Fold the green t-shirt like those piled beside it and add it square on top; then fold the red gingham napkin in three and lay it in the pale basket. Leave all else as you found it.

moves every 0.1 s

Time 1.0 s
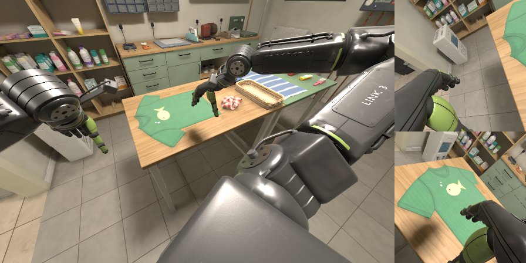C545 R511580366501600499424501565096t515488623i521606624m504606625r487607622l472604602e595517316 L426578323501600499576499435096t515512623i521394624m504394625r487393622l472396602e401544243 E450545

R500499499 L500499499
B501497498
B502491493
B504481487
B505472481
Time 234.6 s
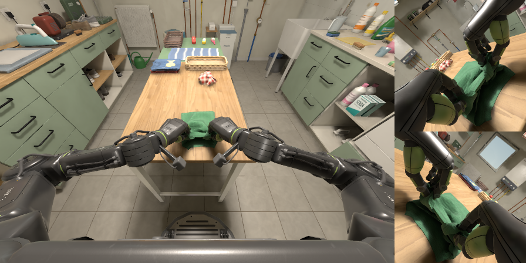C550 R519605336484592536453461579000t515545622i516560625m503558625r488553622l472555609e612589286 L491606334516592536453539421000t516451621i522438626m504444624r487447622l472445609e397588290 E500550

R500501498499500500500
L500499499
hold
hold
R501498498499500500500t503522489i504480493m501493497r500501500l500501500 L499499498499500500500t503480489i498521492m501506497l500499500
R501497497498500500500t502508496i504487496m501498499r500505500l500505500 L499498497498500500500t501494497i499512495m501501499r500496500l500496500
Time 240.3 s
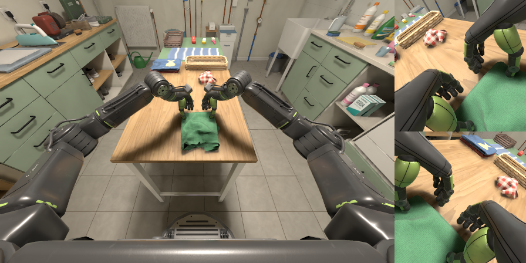C550 R516608375481598489463503593054t515513624i521581625m504581626r487582622l473584610e589580308 L493609374519598490462497407054t515488624i521419625m504418626r487418621l473416610e416578308 E500550

R501506499 L500506499
R501504499 L500503499
R500503499 L500503499
R500503499 L500504499
R500504499 L500504499
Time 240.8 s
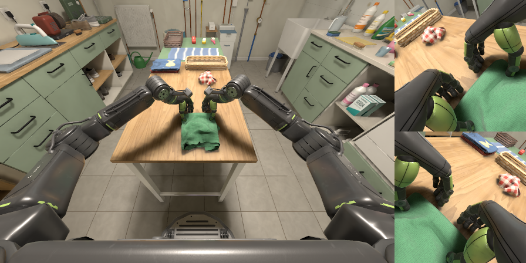C550 R517611375481598490463503593054t515513624i521581625m504581626r487582622l473584610e589582307 L493612374519598490463498407054t515488624i521419625m504418626r487418621l473416610e416579308 E500550

R500504499t500499500 L500503499t501500500
L500502499
Rt500499500
hold
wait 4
R500502498t500501500i500499500m500499500r500496500l500496500 Lt500499500m500501500r500504500l500504500
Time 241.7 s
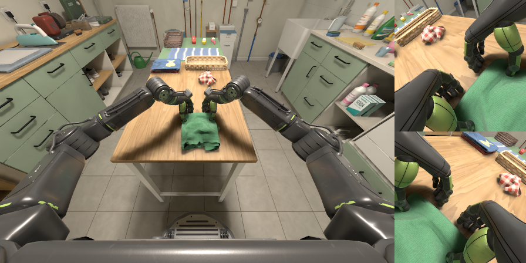C550 R517612375481598489463503593054t515512624i521581625m504581626r487582622l473584610e589582307 L493613374519598490462497407054t515488624i521419625m504418626r487418621l473416610e416580308 E500550

R500501497t500507500i499496500m500498500r500494500l500494500 L500500498t500493499i500504500m500502499r500506500l500506500
Rt500503500m500497500r500497500l500498500 L500500497t500497500m500504500r500503500l500502500
R500501497t500509499i500495499m500497499r500496500l500497500 L500500497t500491500i500505500m500503500r500504500l500503500
R501502497t500503500i500497500m500496500r500499500l500499500 L499500498t500498500m500504500r500501500l500501500
R501502497t500510499i500495500m500497500r500496500l500495500 L499500498t501491499i500505499r500504500l500504500
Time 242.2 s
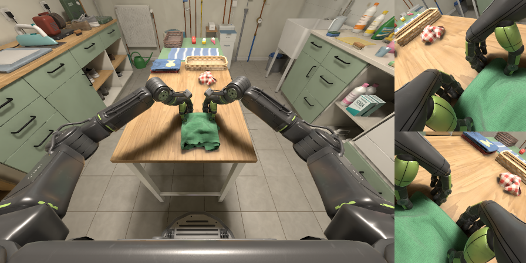C550 R517612374481598489463503593043t516518624i521576625m504577625r488576622l472578610e590582307 L493613373519598490462497407043t515482624i521424625m504423625r487424621l473422610e416580308 E500550

R500501498t500502500i500498500m500497500r500499500l500499500 L499500498t500498500i500503500m500504500r500501500l500501500
R500501498t500509499i500496499r500495500l500495500 L499500498t500488498i500506499m500503499r500505500l500504500
R500501498t501521496i500490498m500494499 L499500498t501476494i500512498m500507498l500504500
R500501497t503533490i500483497m500491498r500496500 L499500498t503467489i500517496m500509498r500505500l500505500
R500501497t502530489i500484496m500490497r500496500l500496500 L499499498t503474490i500515496m500509498r500505500l500505500
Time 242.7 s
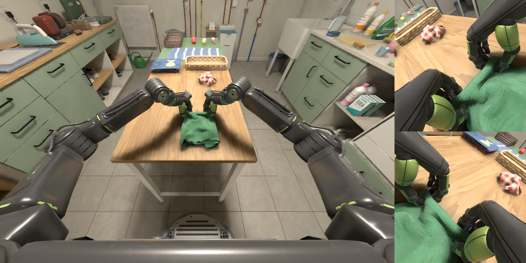C550 R517612373481598489463503593007t517543619i521562623m504568624r488570622l472572610e591582306 L493613372519598490463497407006t517456618i521437623m504432623r487430621l472428610e415580307 E500550

R501500497t501518493i499488497m500491498r500494500l500494500 L499499497t501487496i499510498m500507499r500506500l500506500
Rt500506499i499491498m500495500r500493500l500493500 Lt500495499i499508499r500506500l500506500
R501499497t500501501i500493499l500495500 L500499497t500498500i499507499m500504500r500505500l500505500
Rt499498501i500494499r500496500l500496499e503497500 L499499497t499501501i500506499m500503500r500504500l500504500
R501500498t499498501i500495499m500498500r500497500l500497500 Lt499502501i500505499r500503500l500503500
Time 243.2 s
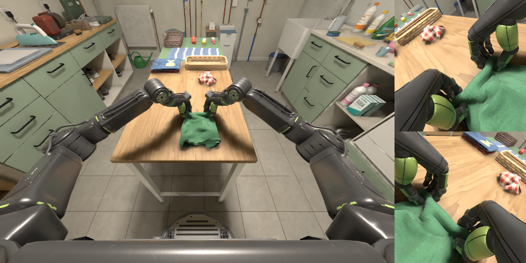C550 R517612373481598490463502593005t517543620i521562624m504563624r488562622l472564609e592582306 L492613371519598490462498407006t517457620i521437624m504436624r487438622l472436610e414580306 E500550

R501499498t499496502i500497500m500499501r500499500l500499500 L499499498t499503502i500504500m501502501r500503500l500503500
R501500497t498488504i500503501m500502501r500501500l500501500 L499499497t499500501i500504499
R501500497t499498502i500498500m500500501r500499500l500499500 Lt500492497i500508497m500504499r500502500
R501500497t500509498i499493498m500497499r500498500l500498500 L499500497t500488495i500510497m500505498r500502500l500502500
R501500497t501521491i499486495m500493497 Lt501486495i499511497m500506498
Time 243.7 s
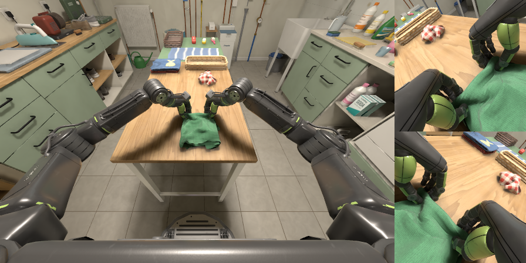C550 R518612372481598490463503593007t517540622i521562625m504563625r488560622l472562609e593582306 L492613370519598490462498407005t517459621i521439624m504438624r487441622l472439610e413580306 E500550

Rt502524488i499484494m500491496r500497500l501498500 L499500498t501482492i499514495m500506498
R501500498t502523488i500484494 L499500497t502478489i499517494m500508497r500502500
R501500498t502523488 L499500497t502477488i499518493l500501500
R501500498i499483494m501493498l500499500 Lt502477488m501508497
Rt502523488r500499499l500499500 Li500519493m501508497r500502500l500502500
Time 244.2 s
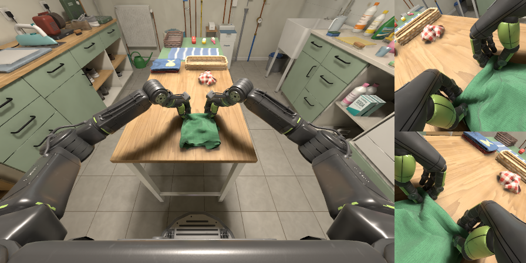C550 R518612371481598490463502593002t517543621i521561625m504561624r487558622l473560609e593582305 L492613369519598490462498407003t517457621i520439625m504440624r487443622l472441610e413580306 E500550

Rt502524488m501492498r500498499l500498500 Lt502476488
Ri500482493 Lm500509497
Ri500481493m500491497r500498500 Li498519493
Rt502524487r500498500l500499500 Lt502475487i498520492r500502500l500501500
Rt502525487l500499500 Lm501510496
Rr500498500 Lt502475487
Ri499480492m500491496l500499500 Ll500501500
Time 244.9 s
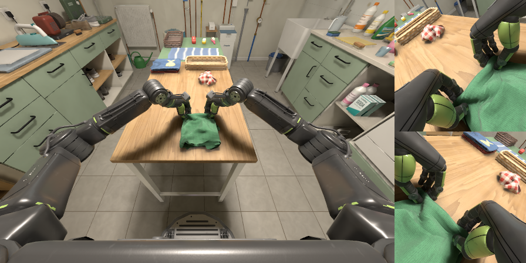C550 R518612371481598490463502593002t518544622i522561625m504560625r487556622l473557609e593582305 L492613370519598490462498407002t518457622i521439625m505441625r487445622l472444610e413580306 E500550

hold
Li498521492
Rm501490496
R500498498 L500498498
R500496497 L500495497t502474487r500501499
R500492496r500498499 L499491496i502521492
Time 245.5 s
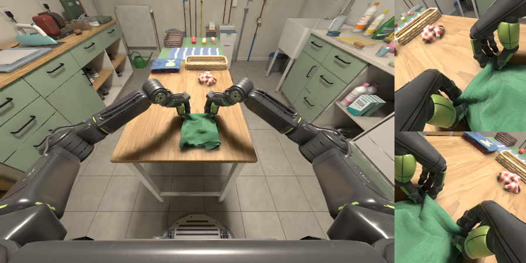C550 R518611370481598490463503593002t518543622i522561625m504560625r487556622l473556609e594582305 L492612369519598490462497407002t517457622i518439626m504441625r487446622l472444610e413580306 E500550

R500487496t501526486 L500487495r500501500
R500484495 L500484495m500510496l501501500
R500484494 L500484495t501473486r501502500
R500485494 L500484494i497521491
R500484495 L500485494l500501500
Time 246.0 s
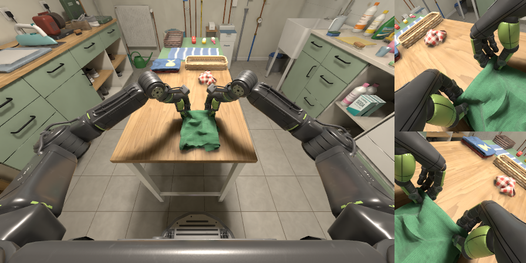C550 R518603368481598490463502593002t518543622i522561625m504560625r487555622l473556609e594579306 L491604366519598490463498407002t517457622i519439626m504442625r488447622l473445610e412577306 E500550

R500484495 L500485495i499522491m500510496
R500485495 L500485495
R500487495 L500487495m501510496
R500491496l500499500 L500490496
R500495498 Le499495501
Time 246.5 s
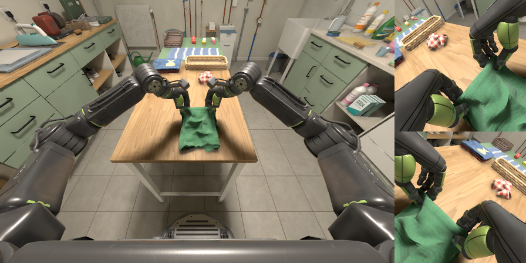C550 R518597366481598490463502593002t518543622i522561625m504560625r487555622l472556609e595576306 L492598364519598490462498407001t518457622i520440626m504442625r488447622l473446610e411575307 E500550

hold
hold
L500499499
hold
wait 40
R500495496501500500500 L500495497501500500500
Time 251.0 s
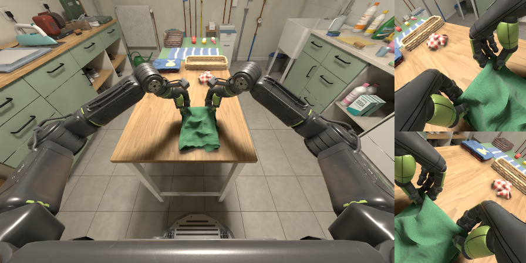C550 R518597366481598490463502593002t518543622i522561625m504560625r487555622l472556609e595576306 L492598364519598490462498407001t518457622i520440626m504442625r488447622l473446610e411574307 E500550

R500491494502500500500 L500491494502500500500
R500486491503500500500 L499486492503500500500
R500483489504500500500 L499482490504500500500
R500480489504500500500 L500479489505500500500
R500478489505500500500 L500477489505500500500
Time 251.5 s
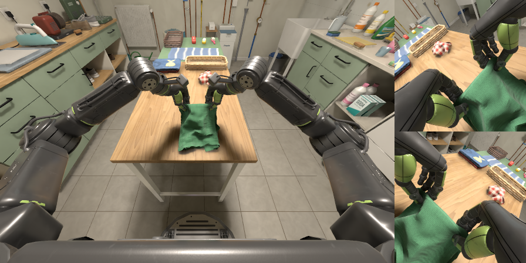C550 R518589361481598497463496593002t518543622i522561625m504560625r487555622l472556609e597574306 L491590360519598497462504407001t518457622i520440626m504442625r488447622l473446610e409571306 E500550

R500477489505500500500 L500477489505500500500
R500477489505500500500 L500477490505500500500
R500476490505500500500 L499476491505500500500
R500476491506500500500 L500476491505500500500
R500476492506499500500 L500475491506500500500
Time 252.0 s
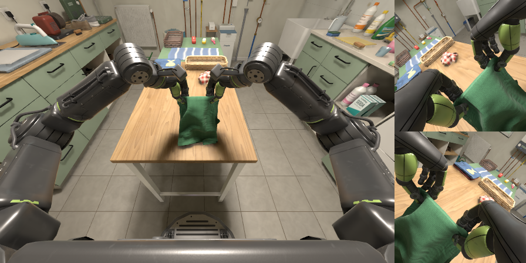C550 R518576356481598507463486592002t518544622i522561625m504560625r487555622l472555609e599570306 L491577356519598507463514408001t518457622i520439626m504442625r488447622l473446610e407567307 E500550

R500476492506500500500 L499476492506500500500
R499475493506500500500e501487502 L499475493506500500500
R499475495506500500500e501487502 L499476494506500500500
R500475496506500500500e500487502 L499475496506500500500
R500476497506500500500 L499476497506500500500
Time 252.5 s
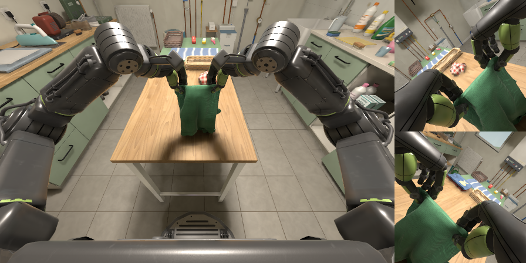C550 R518565355481597518463476590002t518544622i522561625m504560625r487555622l472555609e600563307 L491565354519597517463523410001t518457622i520439626m504442626r488447622l473446610e406561307 E500550

R500475498506500500500 L500475498506501500500
R500475499506500500500 L500476499506501500500e500488501
R500475500506500500500 L499475501506500500500e500488501
R499476500506500500500 L499476502506499500500i500523491e500488501
R499478501505500500500 L499478502506500500500
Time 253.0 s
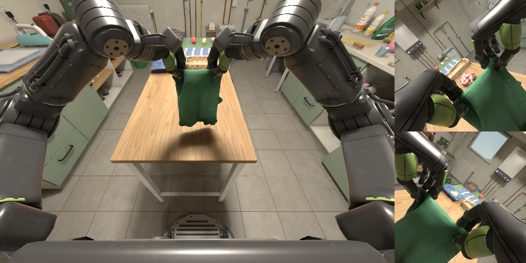C550 R518550355481594529463465586002t518544622i522561626m504560625r487555622l472555609e598557308 L490551355519594529462534414001t519457622i521439626m504442626r488447622l473446610e407554308 E500550

R500480501505500500500 L499480502505500500500t501473486r500501500
R500484501504500500500 L500484502504500500500t501472485m500511495l500501500
R500488501503500500500 L500488502503500500500
R500494500 L500493501
hold
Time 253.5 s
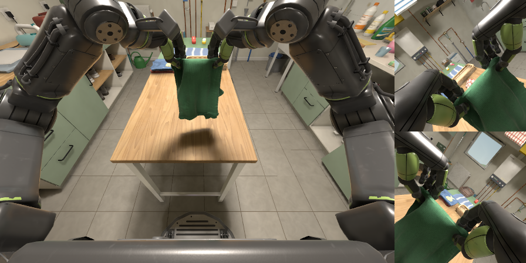C550 R518544356481592534463461584001t518544622i522561626m504560625r487555622l472555609e597554309 L490545356519592534462539416001t519457622i522440626m503442626r488448622l472447610e408551308 E500550

R500499499
hold
hold
hold
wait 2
Lr500501500
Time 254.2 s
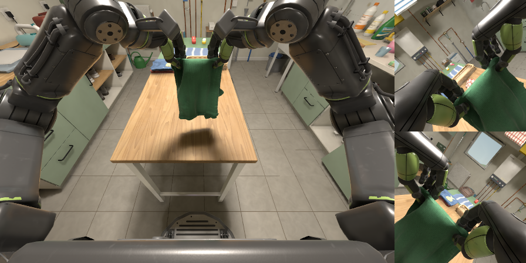C550 R518544356481592534463461584001t518544622i522561626m504560625r487555622l472555609e597554309 L490545356519592534462539416001t519457622i522440626m503442626r488448622l472447610e408551308 E500550

R500497499 L500497498
R500490499e501492500 L500491498e499494500
R500482499e501483499 L500482499e498484500
R501476499e501478499 L500476499e498478500
R501477498e501479500 L500477499e499479500
